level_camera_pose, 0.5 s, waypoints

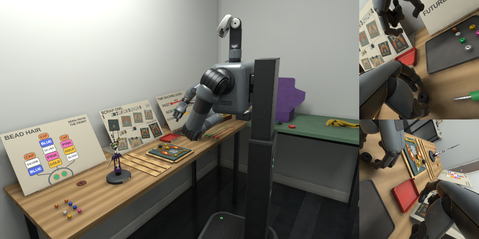R -32 460 1585, -39 90 20, -41 3 -91, 29, tips 17 15 108, 27 77 109, 6 44 74, -13 40 67. L 93 553 1462, -1 100 1, 96 1 -29, 37, tips 17 -20 123, 26 -74 125, 6 -74 125, -13 -40 66. Base. Camera 1378, -1 28 96, 100 4 0
R492615646461590520459503409029t500500500i500500500m500500500r500500500 L523638615499600501596501471037t500500500i500500500m500500500r500500500 B500500500

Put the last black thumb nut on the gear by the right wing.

R492615646461590520459503409028m500499499 L523641615499600501596501471037
